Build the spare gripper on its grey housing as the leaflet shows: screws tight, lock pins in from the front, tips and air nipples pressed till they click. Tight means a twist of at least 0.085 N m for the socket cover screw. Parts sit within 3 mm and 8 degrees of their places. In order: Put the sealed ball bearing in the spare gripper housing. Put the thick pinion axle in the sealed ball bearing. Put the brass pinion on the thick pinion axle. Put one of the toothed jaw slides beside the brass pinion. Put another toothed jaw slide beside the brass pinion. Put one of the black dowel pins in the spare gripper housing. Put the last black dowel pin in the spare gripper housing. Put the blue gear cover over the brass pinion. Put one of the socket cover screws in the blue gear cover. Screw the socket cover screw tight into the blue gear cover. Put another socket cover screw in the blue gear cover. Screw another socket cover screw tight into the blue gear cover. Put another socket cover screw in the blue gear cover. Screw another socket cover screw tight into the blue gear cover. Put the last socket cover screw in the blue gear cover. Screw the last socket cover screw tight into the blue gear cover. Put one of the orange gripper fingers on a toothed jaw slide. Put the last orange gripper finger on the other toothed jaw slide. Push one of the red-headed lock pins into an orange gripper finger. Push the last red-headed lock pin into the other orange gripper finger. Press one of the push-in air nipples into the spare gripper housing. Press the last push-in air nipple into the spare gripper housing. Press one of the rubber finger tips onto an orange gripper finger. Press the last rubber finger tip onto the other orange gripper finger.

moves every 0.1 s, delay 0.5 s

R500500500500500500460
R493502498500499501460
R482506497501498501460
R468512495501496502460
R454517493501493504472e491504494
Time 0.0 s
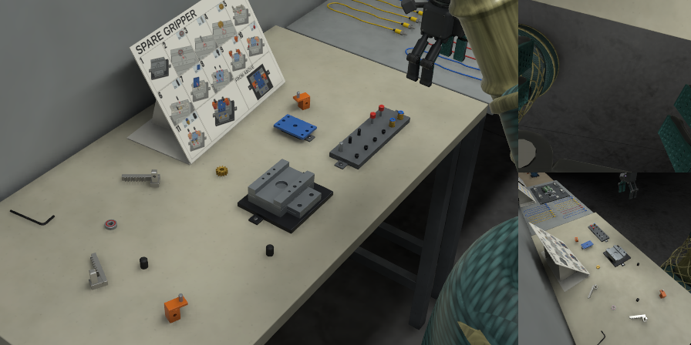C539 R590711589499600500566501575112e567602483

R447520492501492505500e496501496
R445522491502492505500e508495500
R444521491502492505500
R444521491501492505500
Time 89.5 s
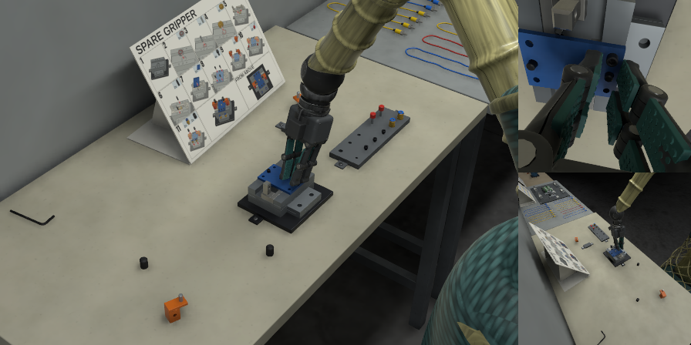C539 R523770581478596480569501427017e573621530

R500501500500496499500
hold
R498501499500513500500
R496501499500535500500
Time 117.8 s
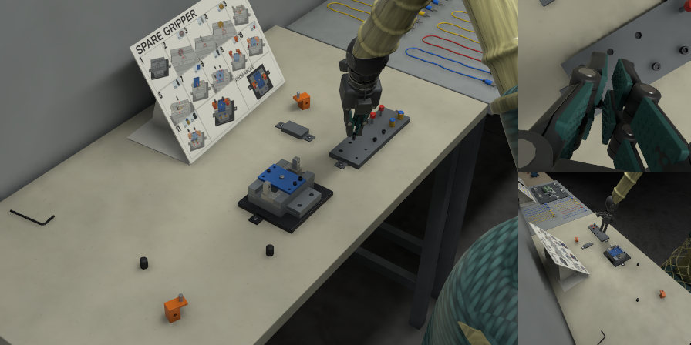C539 R555767622495596529599500517008e582619534

R452487469499464501500
R452488470500465501500
R454492471500467501500
R467508479499476500500
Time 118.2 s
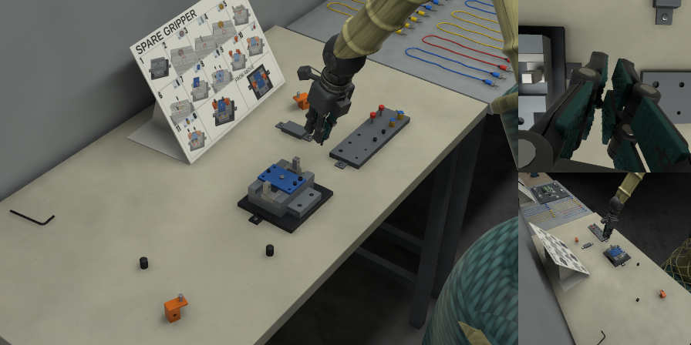C539 R533761608481596522575500566008e593615534

R481524488499486500500
R491527495499493501500
R498520498
R501512499
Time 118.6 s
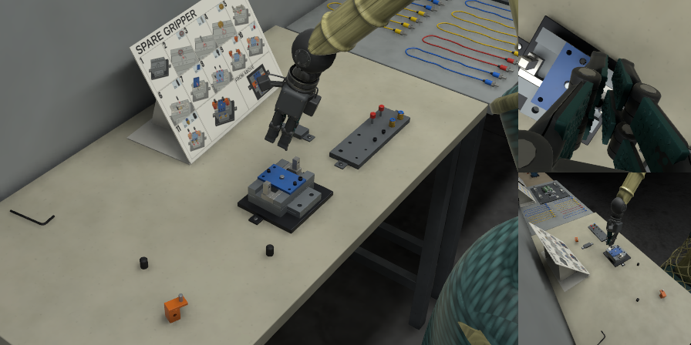C539 R512755593473596509530499595008e601618542

R500506499
hold
R500501500
hold
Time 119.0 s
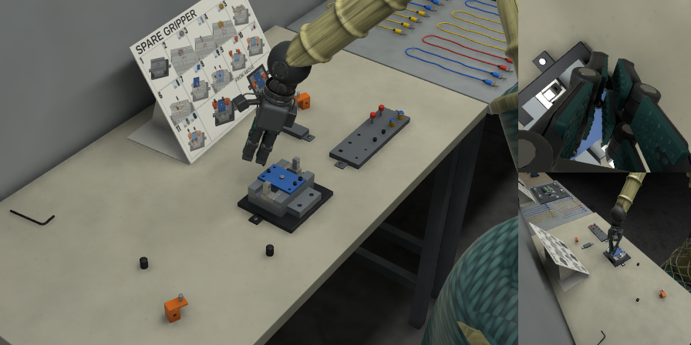C539 R502761587472596502505500600008e599626550

hold
R500504499
R500508499
R500507500
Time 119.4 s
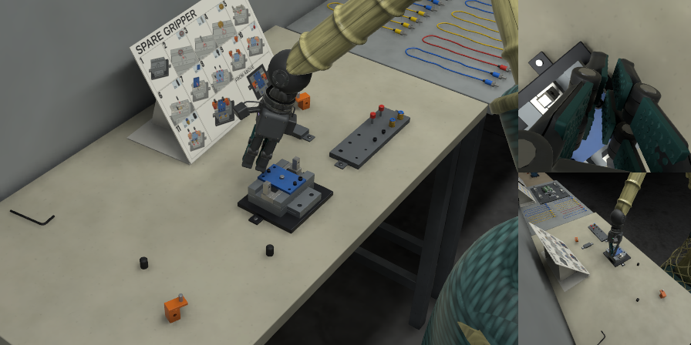C539 R502766587471596501505500600008e597628551

R500505500
R500504500
R500505499
R500504500
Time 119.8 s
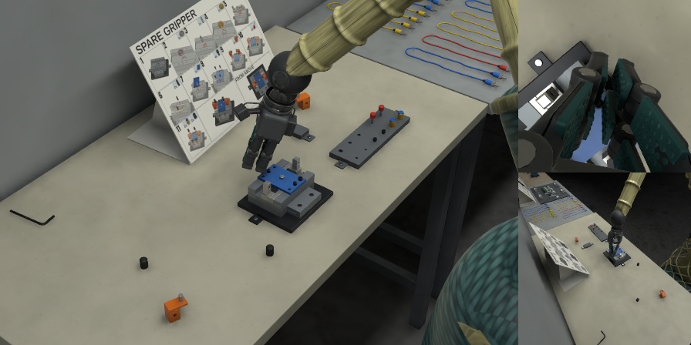C539 R502767587471596501505500600008e597628551

hold
hold
Re503502503
Re510506509
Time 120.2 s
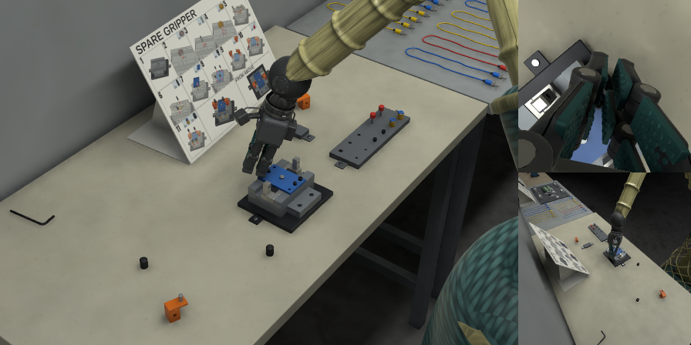C539 R502770587471596501505500600008e596629552

Re516510514
R500501499e519513516
Re520515517
Re520516518
Re521518519
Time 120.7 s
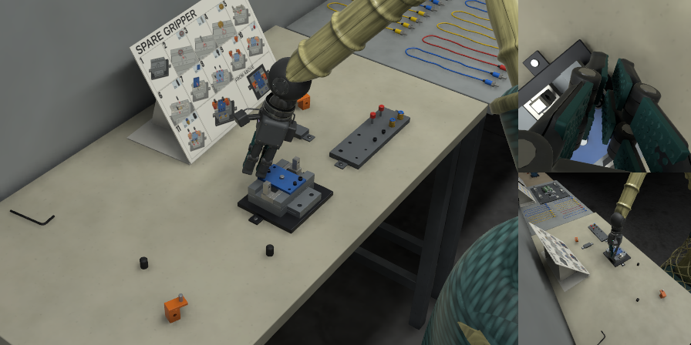C539 R502770587471596501505500600008e596630553

Re522520519
Re522522519
R499501499e522524519
Re521525518
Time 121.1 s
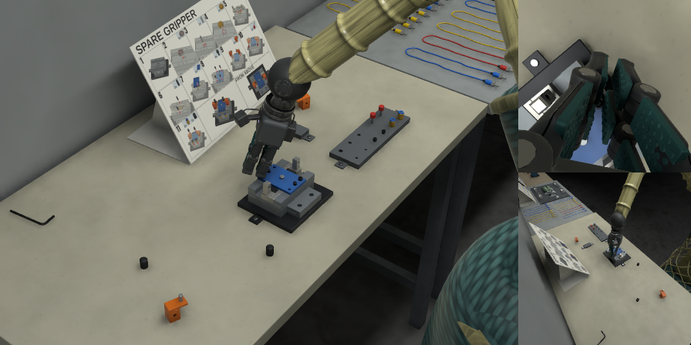C539 R502770587472596502505500600008e603634559

R500501501500513501500e505505504
R500501503500530501500
R501501503500539500500
R501501503500542499500
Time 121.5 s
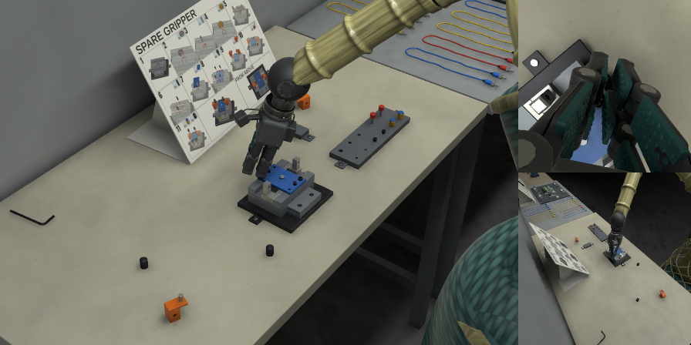C539 R502770587472596502505500600008e611642566

R503501504499544499500e443465453
R504501503499545500500e442473452
R505501502500547500500e440479451
R505501502500549499500
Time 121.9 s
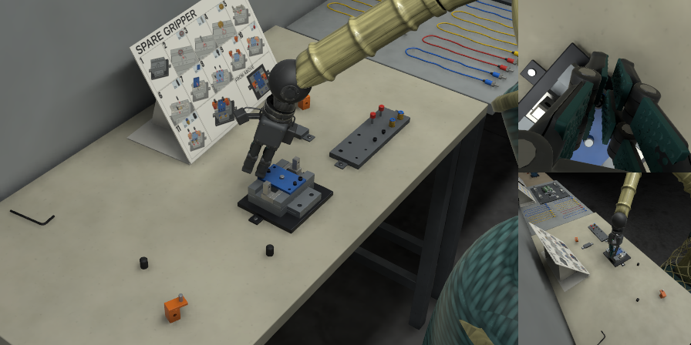C539 R502770588471595508526500596008e612642566

R506501500500553499500
R507501499500557499500e447501460
R507501497501559499500e454507467
R507501496501559499500
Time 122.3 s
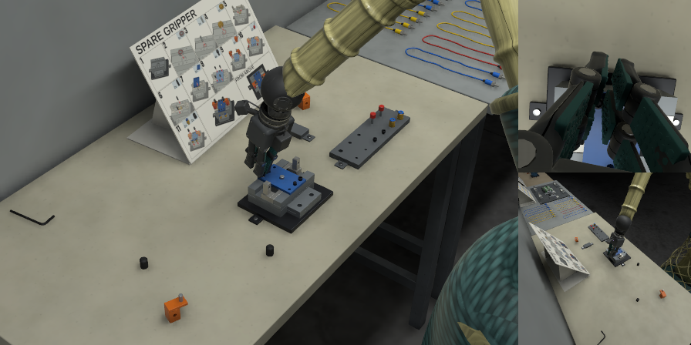C539 R504770590481596523580501561008e589626547

R506501494501559500500
R505501493501559500500e470514486
R503501492501559499500e476515492
R502501492501557499510e480515495
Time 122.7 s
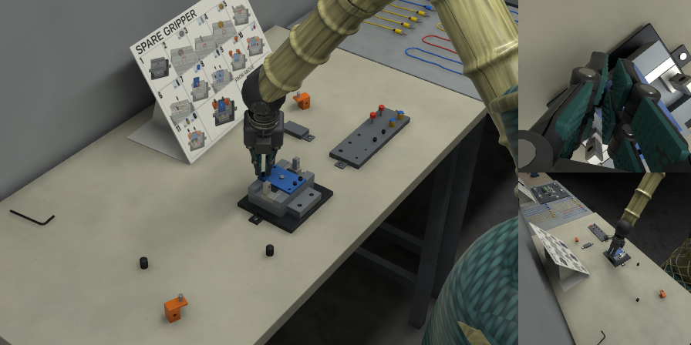C539 R507770591504596528599500485008e566623528

R500501494501539500509e487510496
R500501497501516500500
R500500499
R500500500500499500500
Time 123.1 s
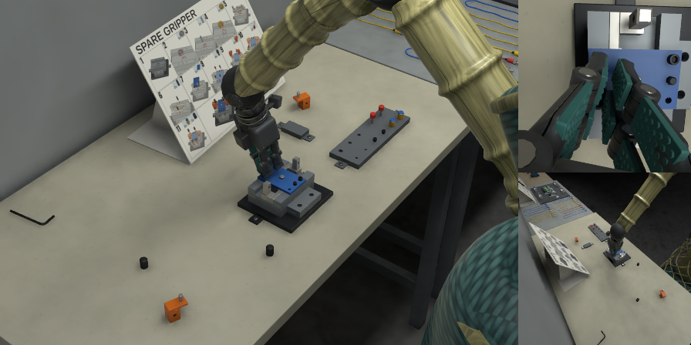C539 R509770589525596514550500414008e552628520

R500499502500480500500
R500498505500456500500e512489501
R498498507500444500500e519485504
R496498507500441500500e523485507
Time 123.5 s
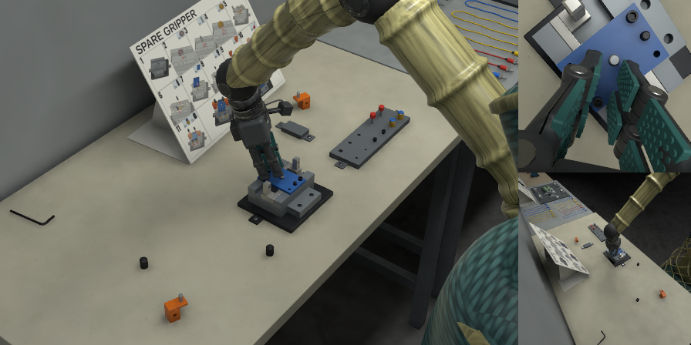C539 R509770586529596499496500400017e546632518

R494500505500441500500e527486511
R493499504500442500500e532487517
R493499502500442500500e538489524
R493498501500442501500e546493531
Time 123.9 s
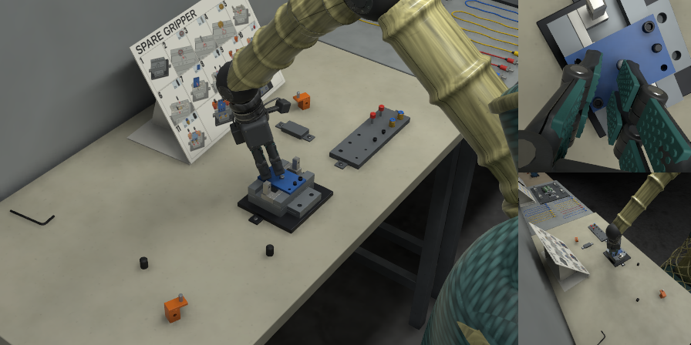C539 R510770587528596505517500401017e549630518

R493499499500445501500e551499538
R494499498500449501500e555506544
R495500497500453501500e558514548
R495501496499456500500
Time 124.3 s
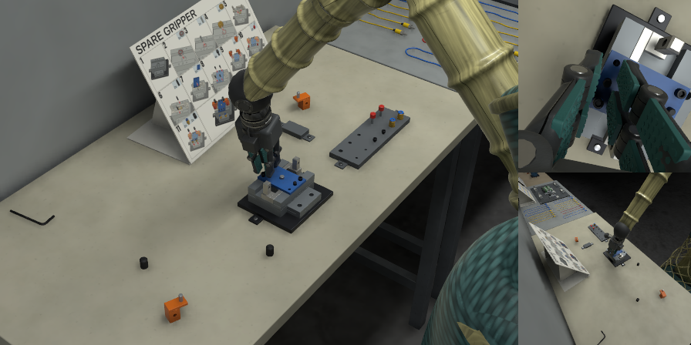C539 R507770590511596527592499462017e560624524

R496500496499458500500
R497500496500459501500
R498502495500459501500
R499503495499460500483e546549540
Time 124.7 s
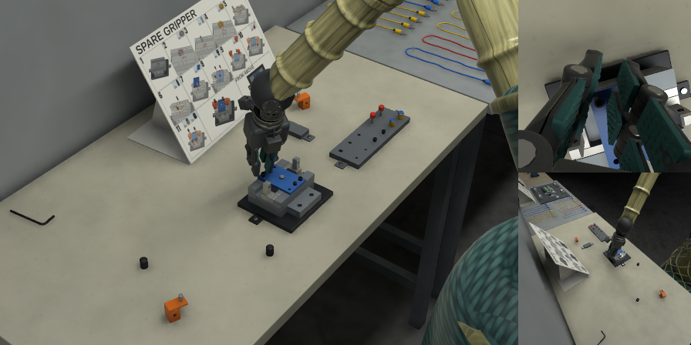C539 R504769590487596526590500544017e581624540

R500502497499473500500e531536526
R500501499500489501500
hold
R500501500500502500500
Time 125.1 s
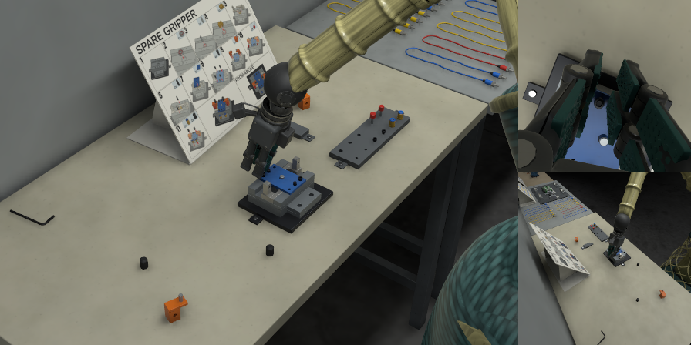C539 R502770588474596513543499590017e605636561

R501501502499515500500
R501501504499531500500
R502501504500540499500e453456463
R502501504500543498500e444457455
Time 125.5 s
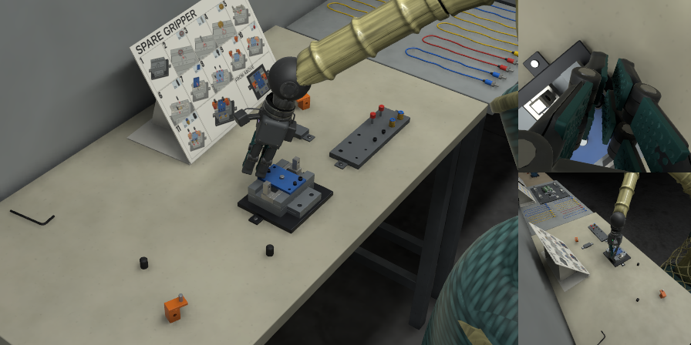C539 R502770587471596501504500600008e618650572

R504501504500544498500e439462451
R505501503500545499500e438470450
R506501502500548499500e438478449
R506501501500550499500e441487452
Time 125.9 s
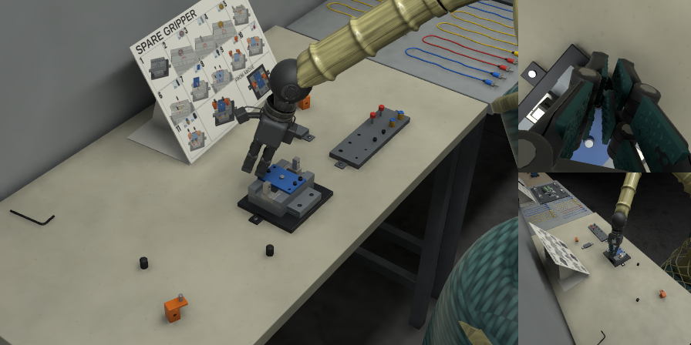C539 R502770588471595507527501596008e613643567

R507501500500553499500e444495456
R508501499500557499500e448501461
R508501497500559499500e454507468
R507501495501560499500e459511474
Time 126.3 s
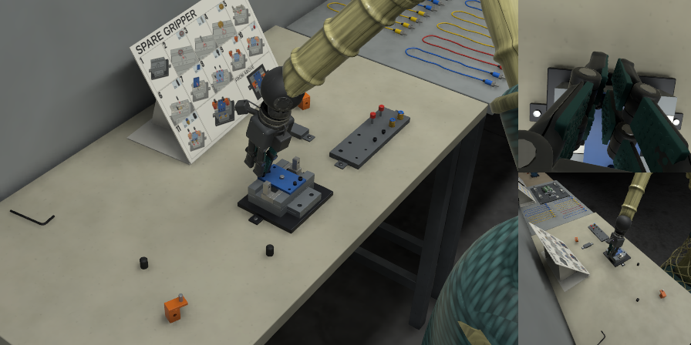C539 R504770590482596523580501559008e589626547

R506501494501559499500e465513481
R505501493501559500500e470514486
R503501492501559500500e475515490
R501501492501556499500e480515494
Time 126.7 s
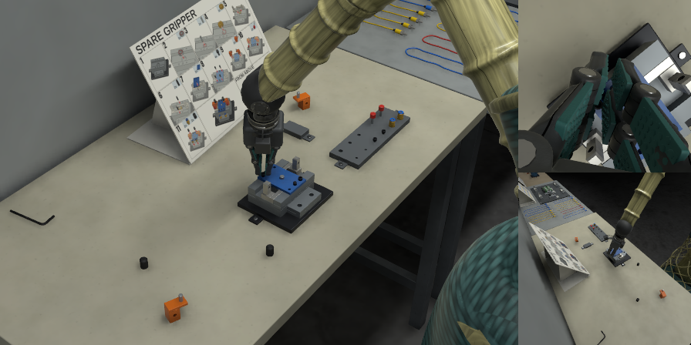C539 R506770591501596529600501495008e566623528

R500501494501537499500e488510497
hold
R499501499
hold
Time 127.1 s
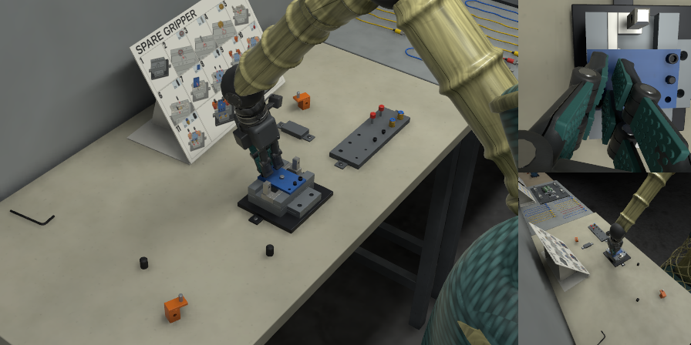C539 R509770589525596513548499412008e552628521

R499501499500501500510
R499501499500501500509
hold
hold
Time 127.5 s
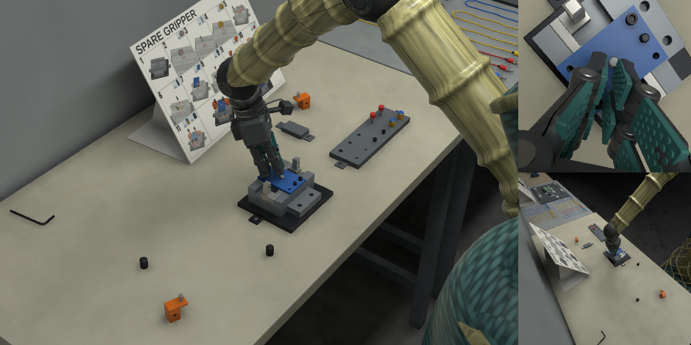C539 R510770587529596498496499400008e547632519

R500500501500497500500
R500499504500477500500
R499498506501455500500e512488500
R498498506501444500500e518485503
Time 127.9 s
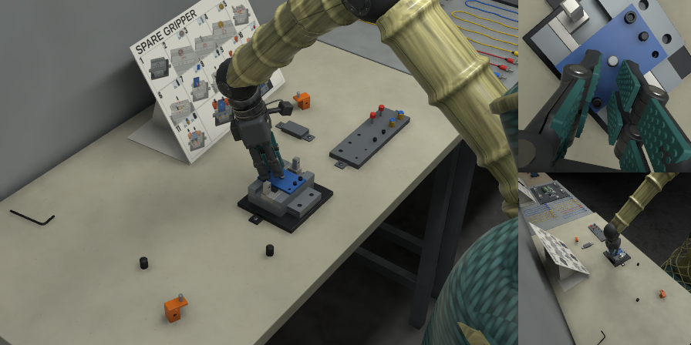C539 R510770586529596498495500400018e547632519

R496498506500442500500e523485506
R495499505500441500500e528486511
R493499504500441500500e533487517
R492499502500442500500e539490525
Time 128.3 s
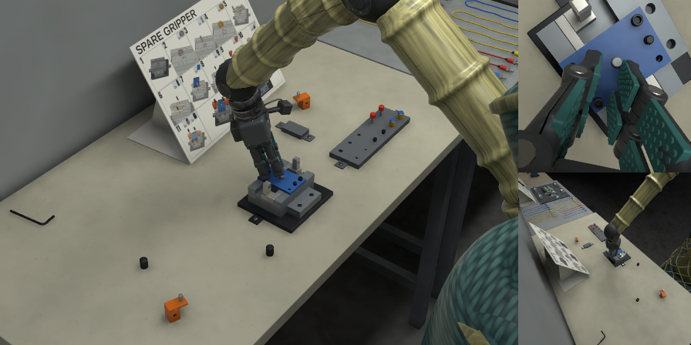C539 R510770587529596502510500401017e548632519

R493498501500443501500
R493499499499445501500
R494500498499449500500
R495500497500453500500e557515547
